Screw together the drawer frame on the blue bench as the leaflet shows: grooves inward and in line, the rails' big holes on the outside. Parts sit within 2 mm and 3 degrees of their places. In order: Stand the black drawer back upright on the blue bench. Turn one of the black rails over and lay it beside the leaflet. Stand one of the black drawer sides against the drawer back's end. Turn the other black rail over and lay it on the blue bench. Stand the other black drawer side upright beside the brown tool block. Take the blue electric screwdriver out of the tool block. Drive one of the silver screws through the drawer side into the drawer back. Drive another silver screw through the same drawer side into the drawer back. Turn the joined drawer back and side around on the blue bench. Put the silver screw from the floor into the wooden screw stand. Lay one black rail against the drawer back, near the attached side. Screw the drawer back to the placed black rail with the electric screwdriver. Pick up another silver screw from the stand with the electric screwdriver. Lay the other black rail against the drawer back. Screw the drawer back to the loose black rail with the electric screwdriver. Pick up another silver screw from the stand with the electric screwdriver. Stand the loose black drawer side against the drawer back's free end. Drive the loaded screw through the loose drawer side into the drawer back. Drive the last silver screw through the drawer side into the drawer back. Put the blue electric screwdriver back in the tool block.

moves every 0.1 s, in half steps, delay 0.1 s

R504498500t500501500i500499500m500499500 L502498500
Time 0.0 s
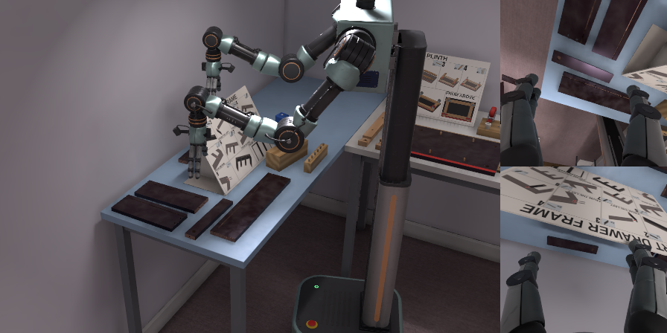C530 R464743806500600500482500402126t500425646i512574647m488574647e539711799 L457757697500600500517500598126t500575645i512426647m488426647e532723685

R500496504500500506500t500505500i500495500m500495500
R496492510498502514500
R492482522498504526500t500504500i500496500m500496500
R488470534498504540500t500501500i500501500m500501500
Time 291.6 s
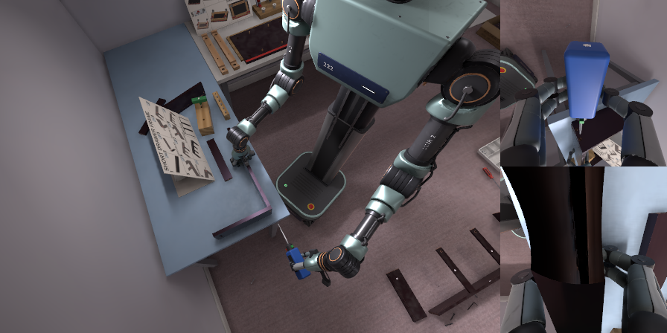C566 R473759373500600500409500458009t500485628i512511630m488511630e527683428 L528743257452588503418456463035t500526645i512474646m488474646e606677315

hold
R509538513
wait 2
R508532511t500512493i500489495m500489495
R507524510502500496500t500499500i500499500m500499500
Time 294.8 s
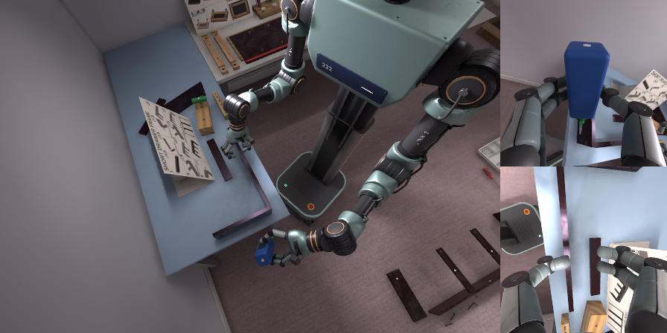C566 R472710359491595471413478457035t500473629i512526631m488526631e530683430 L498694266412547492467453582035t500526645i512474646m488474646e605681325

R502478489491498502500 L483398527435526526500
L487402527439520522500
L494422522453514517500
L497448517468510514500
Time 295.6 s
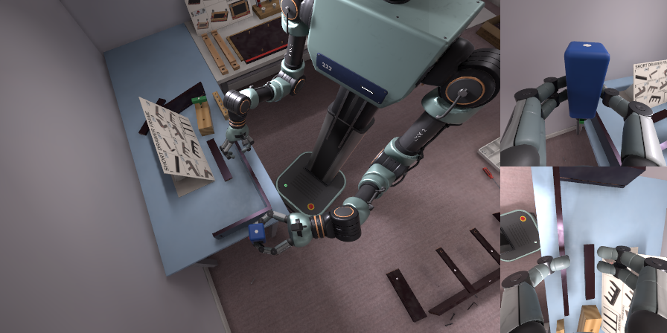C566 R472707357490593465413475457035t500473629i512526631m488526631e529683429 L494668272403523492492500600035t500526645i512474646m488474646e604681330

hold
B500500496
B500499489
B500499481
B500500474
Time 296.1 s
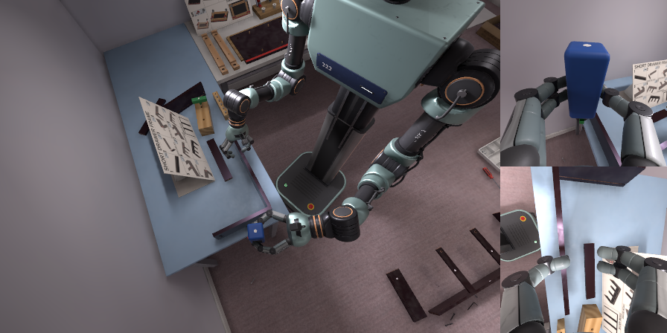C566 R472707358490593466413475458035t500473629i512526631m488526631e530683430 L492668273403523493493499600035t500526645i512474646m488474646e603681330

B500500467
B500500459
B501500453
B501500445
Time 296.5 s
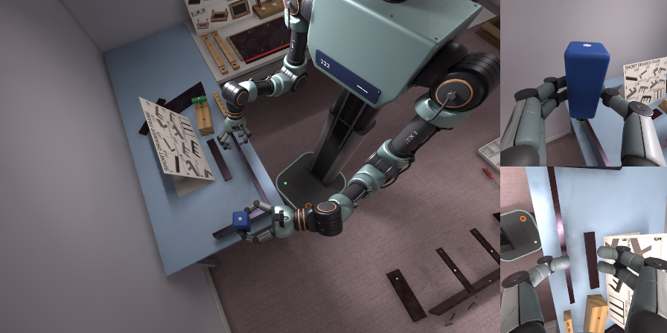C566 R469707369487593467409475466035t500473629i512526631m488526631e533683435 L481668282403523502502499600035t500526645i512474646m488474646e596681328

B501499439
B500499434
B500499429
B501500426
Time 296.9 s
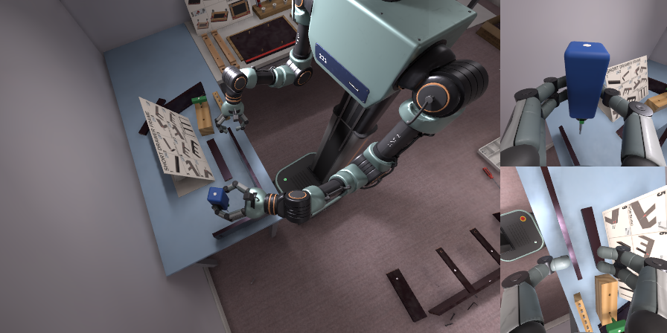C566 R465707389481593470405475482035t500473629i512526631m488526631e539683443 L462668302405523519519499598035t500526645i512474646m488474646e584681327

B501500421
B501500419
B500499415
B501499415
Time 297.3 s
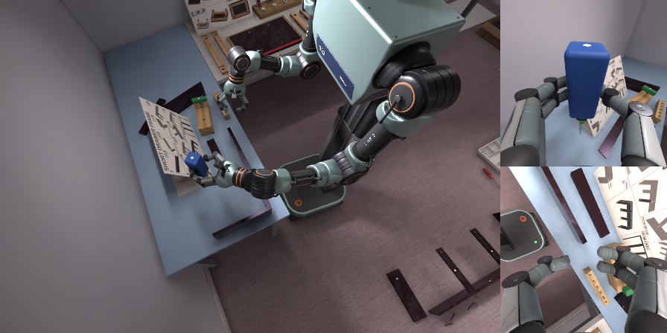C566 R465707416475593474403475504035t500473629i512526631m488526631e550683452 L443668332411523540541499591035t500526645i512474646m488474646e567681329

B501499413
B501499413
B500499411
L504496499501500502500 B501500412
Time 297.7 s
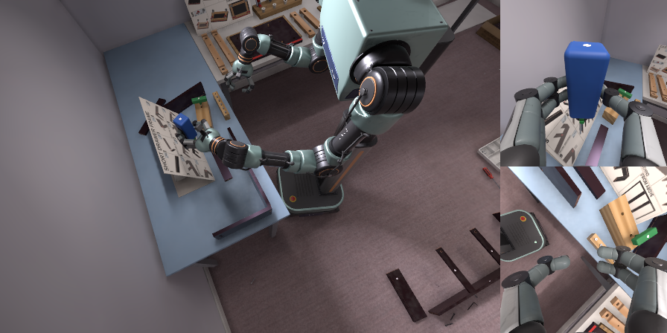C566 R473707445469593481407475528035t500473629i512526631m488526631e564683459 L430668369424523560562499579035t500526645i512474646m488474646e550681335

R503498500 B501500417
B501499417
B500499421
B500500426
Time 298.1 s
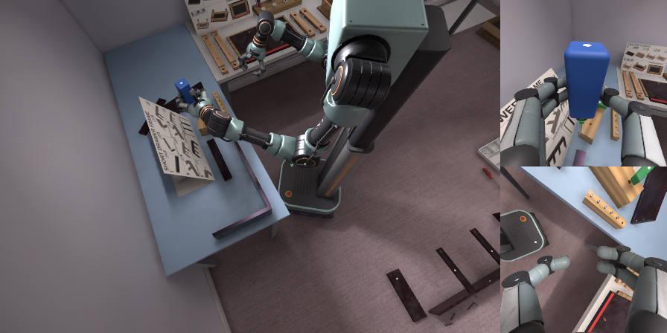C566 R487707471466593490417475550035t500473629i512526631m488526631e579683462 L427668408441523578579499561035t500526645i512474646m488474646e535682346

B501500430
B501499434
B501499438
B500500446
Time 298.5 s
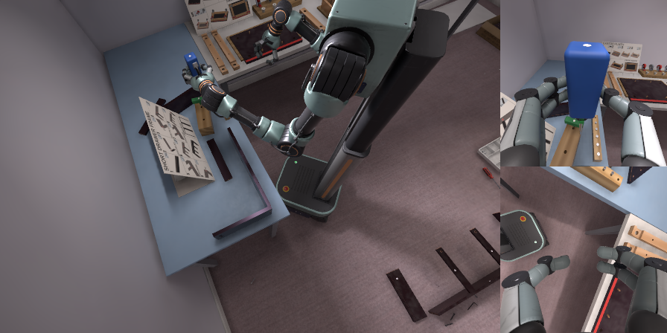C566 R504707490464593497429475566035t500473629i512526631m488526631e592683462 L432668440458523588590499543035t500526645i512474646m488474646e525682357

B500500451
B500500459
B501500466
B501500473
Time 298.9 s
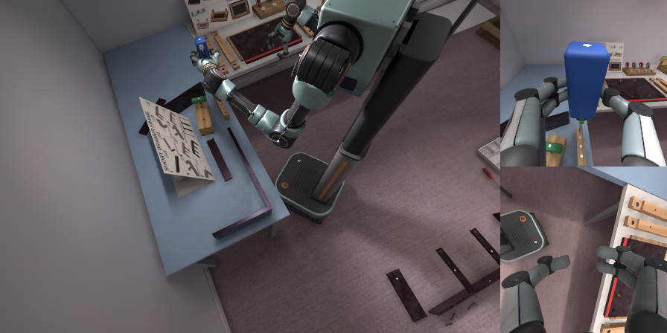C566 R518707500464593502439475575035t500473629i512526631m488526631e600683460 L440668461471523593596499529035t500526645i512474646m488474646e520682366

B500500481
B500500489
hold
hold
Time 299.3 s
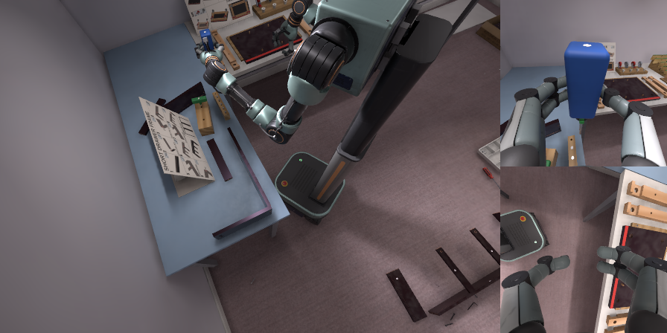C566 R523707504464593504444475579035t500473629i512526631m488526631e604683459 L443668470477523595597499524035t500526645i512474646m488474646e518682370

hold
hold
hold
L499510498
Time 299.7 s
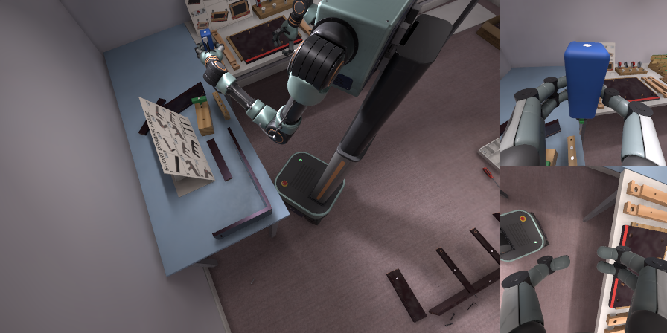C566 R524707504464593504444475579035t500473629i512526631m488526631e604683459 L443668470477523595597499524035t500526645i512474646m488474646e517682370

L496526498
L489550498
L484568499
L480584500
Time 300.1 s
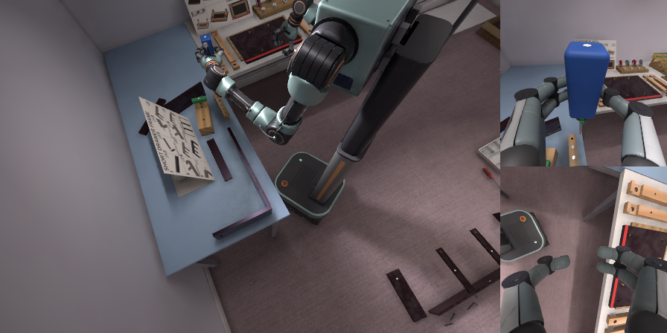C566 R524707504464593504444475579035t500473629i512526631m488526631e604683459 L442676470477523595597499523035t500526645i512474646m488474646e517682369

L480590500
L482582499
L487574499498500501500
L494558499
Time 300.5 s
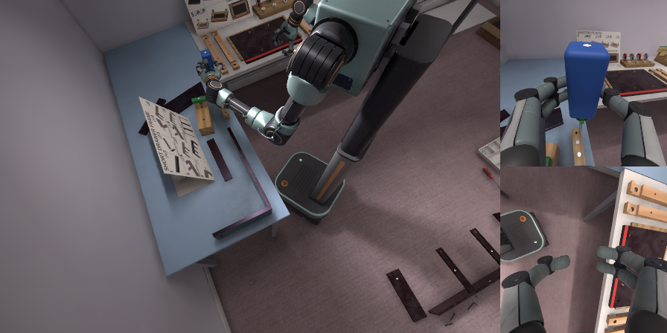C566 R523707504464593504444475579035t500473629i512526631m488526631e604683459 L437694470477522595597499523035t500526645i512474646m488474646e516681368

L502544499
L503530498
L503518498
L502506499
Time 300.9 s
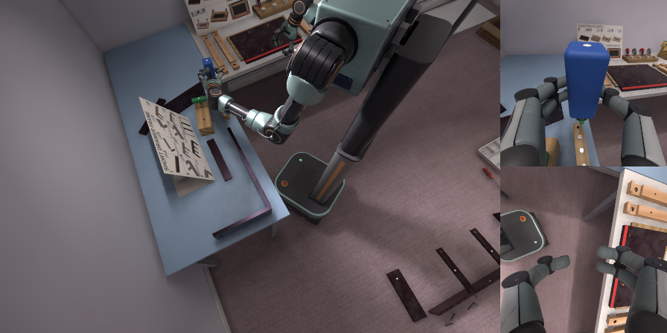C566 R524707504464593504444475579035t500473629i512526631m488526631e604683459 L437704470477523595597500523035t500526645i512474646m488474646e515681369

hold
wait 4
L503496498
hold
L502496496
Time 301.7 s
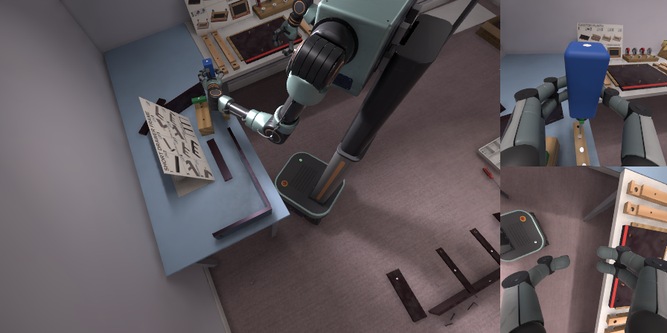C566 R524707504464593504444475579035t500473629i512526631m488526631e604683459 L437704470477523595597500523035t500526645i512474646m488474646e515681369

hold
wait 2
L502498499
L502502499
L503506498501500502500
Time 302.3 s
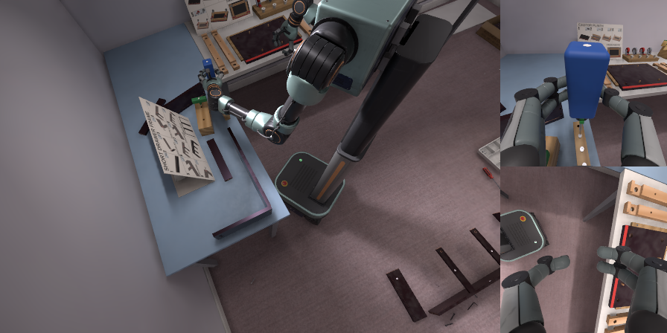C566 R524707504464593504444475579035t500473629i512526631m488526631e604683459 L436705470477523595597500523035t500526645i512474646m488474646e515681369

L502508496
L502510496
L502508496
L503506498
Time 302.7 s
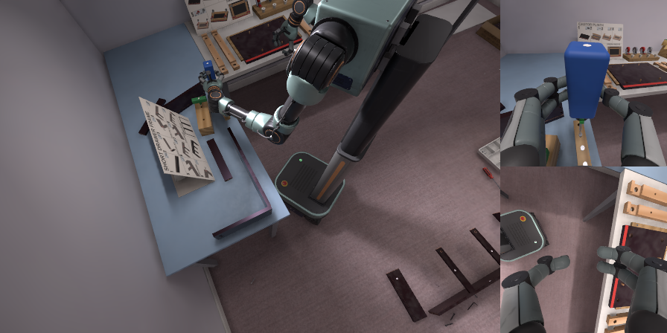C566 R524707504464593504444475579035t500473629i512526631m488526631e604683459 L436707470477523595597500523035t500526645i512474646m488474646e515681369

L502506499
L502508499
L502510499
L503508498
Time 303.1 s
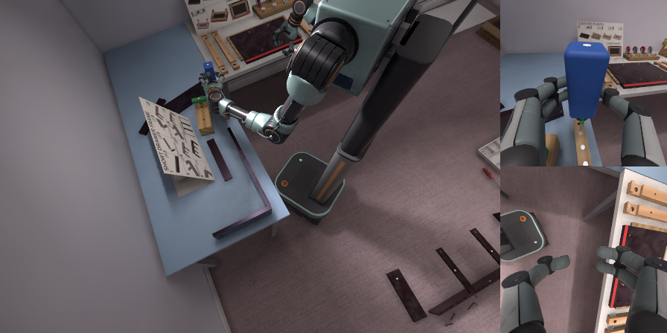C566 R524707504464593504444475579035t500473629i512526631m488526631e604683459 L436709470477522595597500523035t500526645i512474646m488474646e514681369

L503506498500500500500
hold
hold
hold
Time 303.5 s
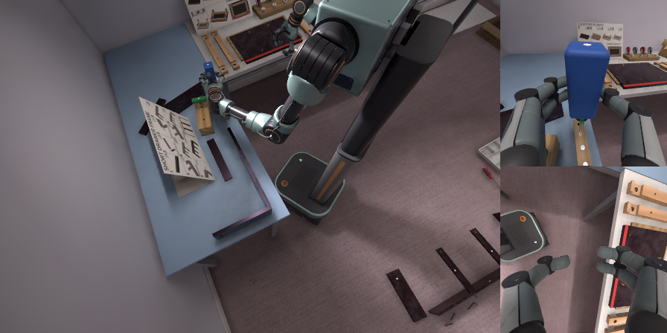C566 R524707504464593504444475579035t500473629i512526631m488526631e604683459 L436709470477522595597500523035t500526645i512474646m488474646e514681370

hold
hold
hold
hold
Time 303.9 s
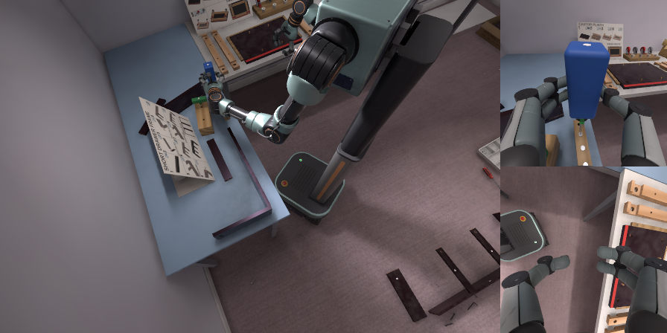C566 R524707504464593504444475579035t500473629i512526631m488526631e604683459 L436709470477522595597500523035t500526645i512474646m488474646e514681370

hold
hold
hold
hold
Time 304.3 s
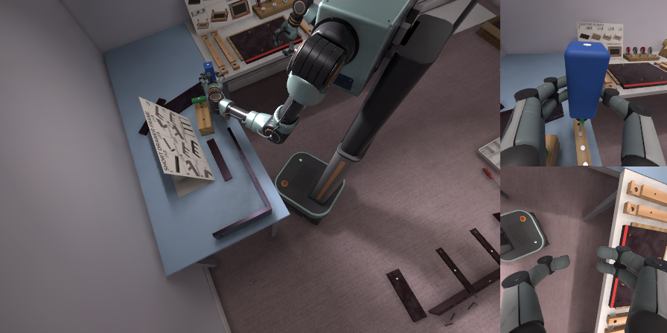C566 R524707504464593504444475579035t500473629i512526631m488526631e604683459 L436709470477522595597500523035t500526645i512474646m488474646e514681370

hold
hold
hold
hold
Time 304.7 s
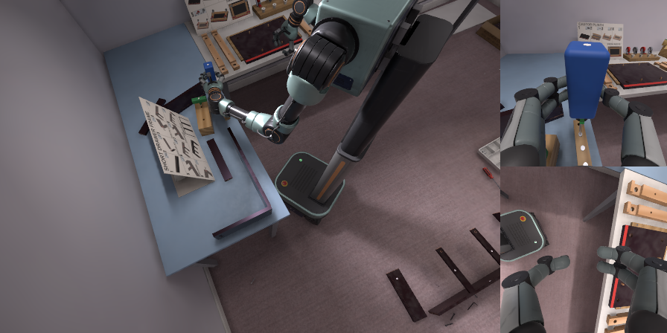C566 R524707504464593504444475579035t500473629i512526631m488526631e604683459 L436709470477522595597500523035t500526645i512474646m488474646e514681370

hold
hold
hold
hold
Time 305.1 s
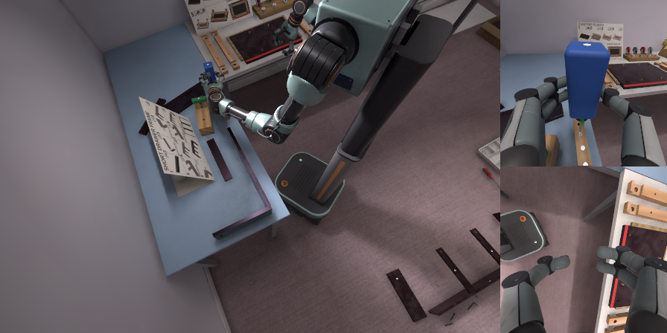C566 R524707504464593504444475579035t500473629i512526631m488526631e604683459 L436709470477522595597500523035t500526645i512474646m488474646e514681370

hold
hold
hold
hold
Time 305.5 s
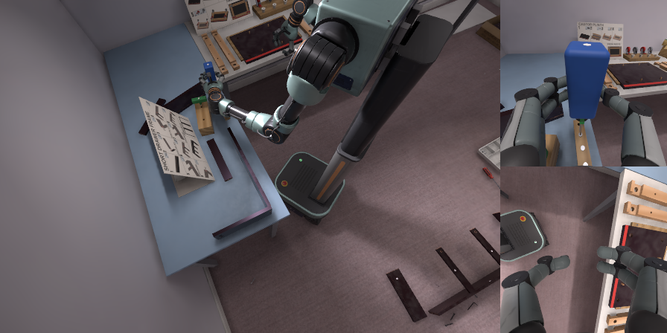C566 R524707504464593504444475579035t500473629i512526631m488526631e604683459 L436709470477522595597500523035t500527645i512474646m488474646e514681370

hold
hold
hold
hold
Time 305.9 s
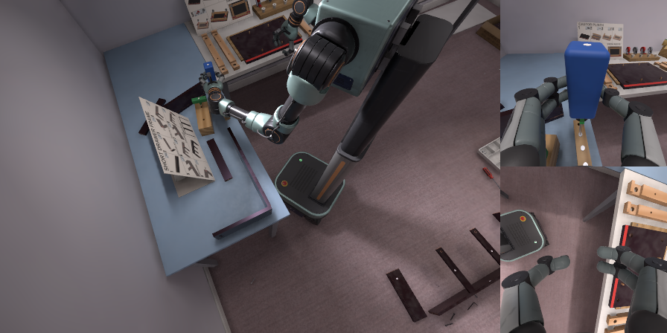C566 R524707504464593504444475579035t500473629i512526631m488526631e604683459 L436709470477522595597500523035t500526645i512474646m488474646e514681370

hold
hold
hold
hold
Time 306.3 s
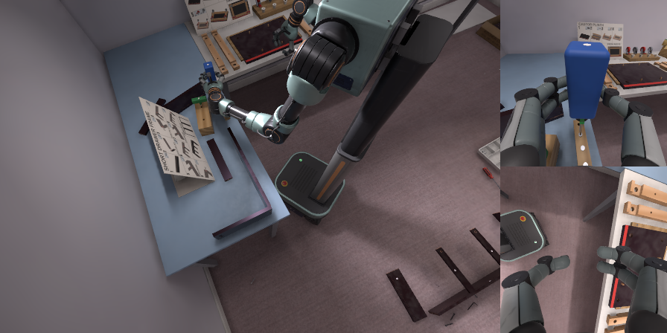C566 R524707504464593504444475579035t500473629i512526631m488526631e604683459 L436709470477522595597500523035t500527645i512474646m488474646e514681370

hold
hold
hold
hold
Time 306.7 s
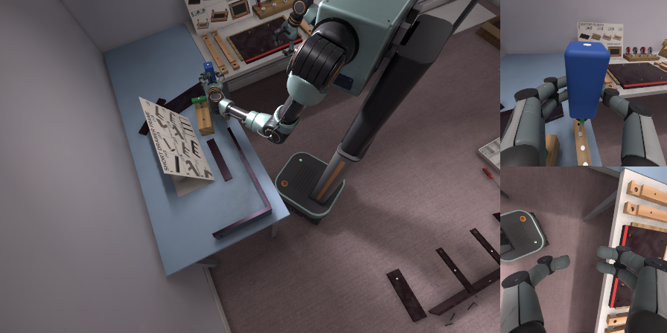C566 R524707504464593504444475579035t500473629i512526631m488526631e604683459 L436709470477522595597500523035t500527645i512474646m488474646e514681370

hold
hold
hold
hold
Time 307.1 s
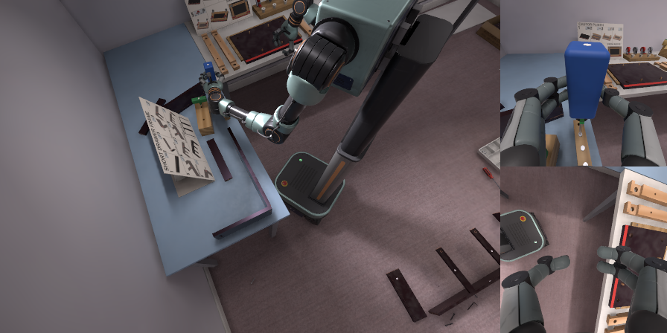C566 R524707504464593504444475579035t500473629i512526631m488526631e604683459 L436709470477522595597500523035t500527645i512474646m488474646e514681370

hold
hold
hold
hold
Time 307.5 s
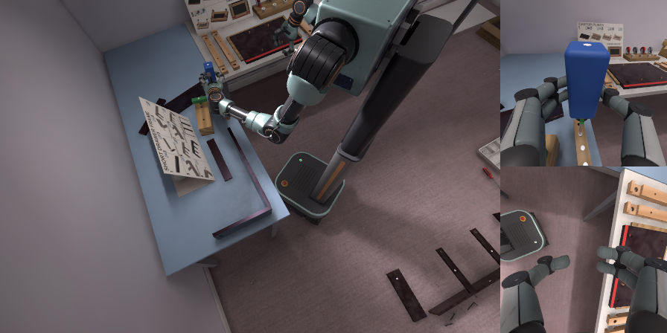C566 R524707504464593504444475579035t500473629i512526631m488526631e604683459 L436709470477522595597500523035t500527645i512474646m488474646e514681370

hold
hold
hold
hold
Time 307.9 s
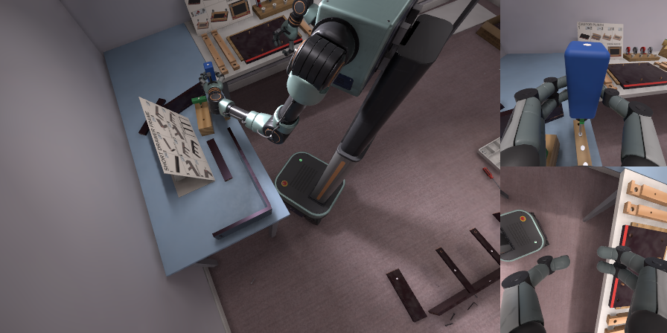C566 R524707504464593504444475579035t500473629i512526631m488526631e604683459 L436709470477522595597500523035t500527645i512474646m488474646e514681370

L502504496
L503500498
L503492498
L503482498
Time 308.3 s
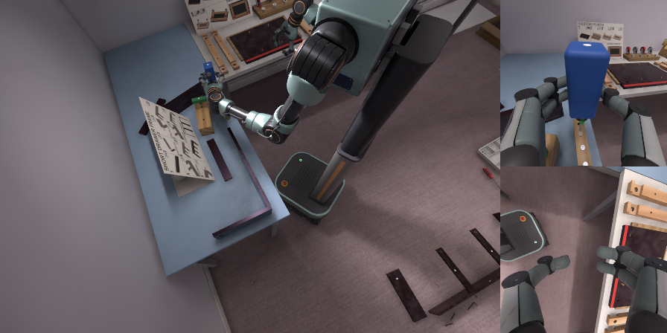C566 R524707504464593504444475579035t500473629i512526631m488526631e604683459 L437709470477522595597500523035t500527645i512474646m488474646e514681370

L502466499
L502452499
L503444498
L505438496
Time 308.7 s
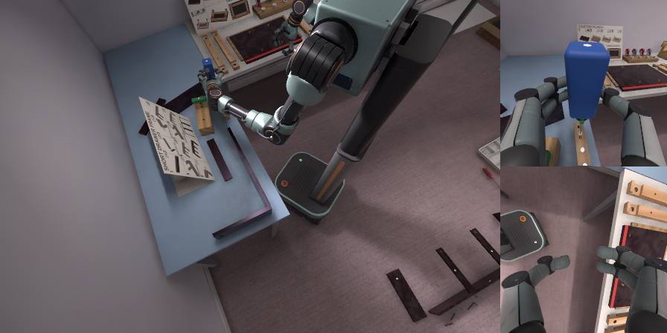C566 R523707504464593504444475579035t500473629i512526631m488526631e604683459 L436702470477522595597500523035t500526645i512474646m488474646e515681369

L506432495
L510424493
L513422491
L516416488
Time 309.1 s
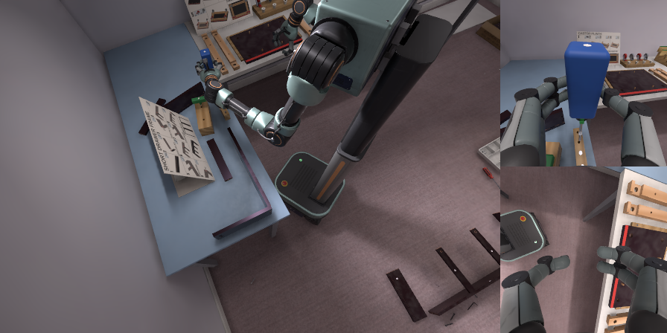C566 R524707504464593504444475579035t500473629i512526631m488526631e604683459 L438689469477522595597500523035t500526645i512474646m488474646e516681367

L519414489
L519420489
L516432488
L513444491
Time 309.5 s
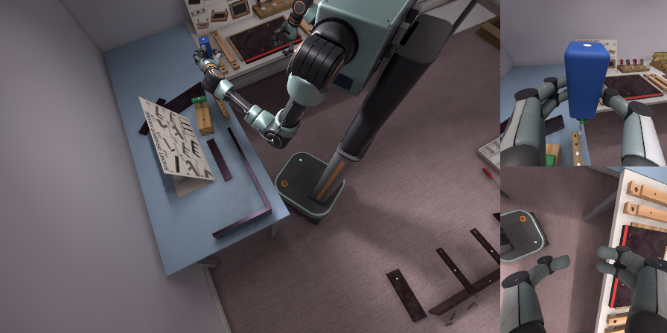C566 R524707504464593504444475579035t500473629i512526631m488526631e604683459 L441672467477523595597500523035t500526645i512474646m488474646e515681365

L510460493
L508474497
L505486496
L503492498
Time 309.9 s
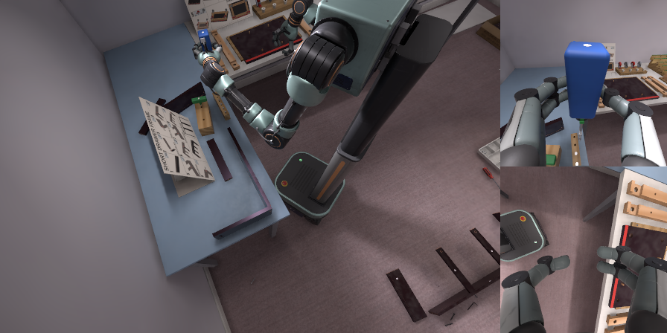C566 R524707504464593504444475579035t500473629i512526631m488526631e604683459 L442665466477522595597500523035t500527645i512474646m488474646e514681365

hold
hold
B500500502
B500500507
B500500514
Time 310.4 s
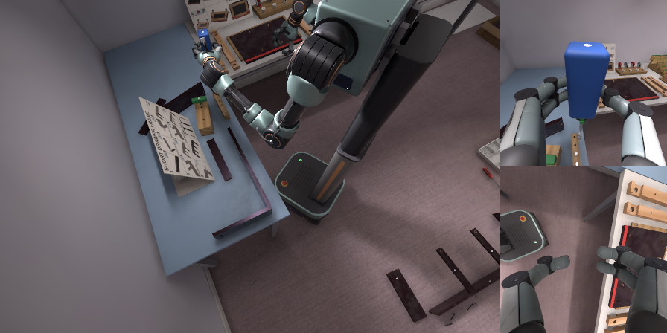C566 R523707504464593504444475579035t500473629i512526631m488526631e604683459 L442665465477522595597500524035t500527645i512474646m488474646e514681364

B500500523
B501501531
B501501539
B501501545
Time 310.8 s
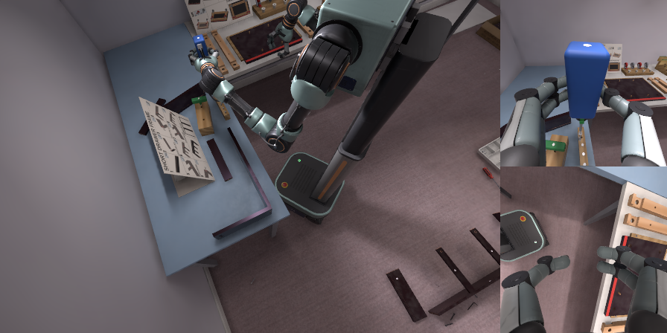C566 R516707499464593502438475575035t500473629i512526631m488526631e600683460 L438665455470522593595500531035t500527645i512474646m488474646e516681360

B500501553
B500501558
B501501564
B501501569
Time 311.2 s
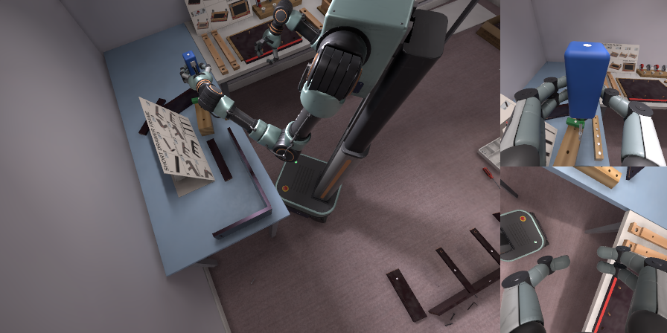C566 R501707487464593496427475564035t500473629i512526631m488526631e591683462 L430665431456522587589500545035t500527645i512474646m488474646e523681351

B501502575
B501502578
B501502582
B501501584
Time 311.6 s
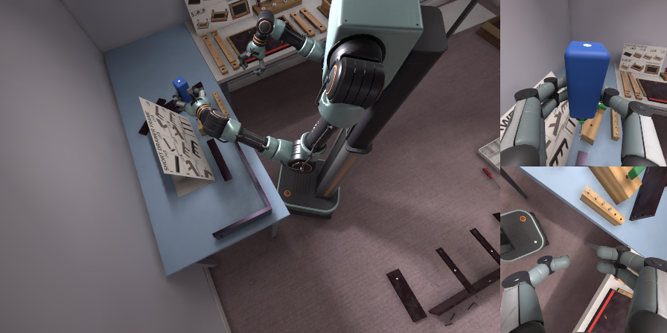C566 R483707467466593489415475547035t500473629i512526631m488526631e577683462 L426665397438522575577500563035t500526645i512474646m488474646e533681339

Li500533485m500532486 B501502586
B501502586
B501502586
B501501588
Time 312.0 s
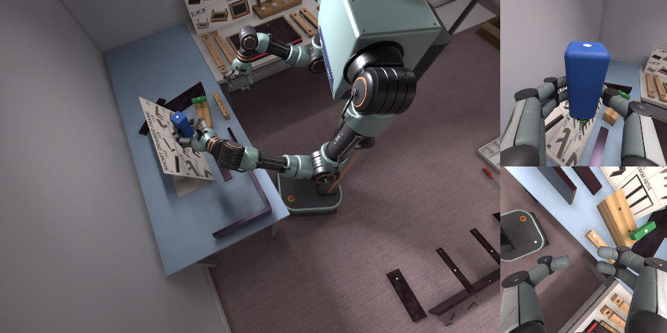C566 R469707440470593480406475524035t500473629i512526631m488526631e561683458 L431665358422522558559500580035t500527645i512474646m488474646e549681328

B501501586
B501502583
B501502580
B501502578
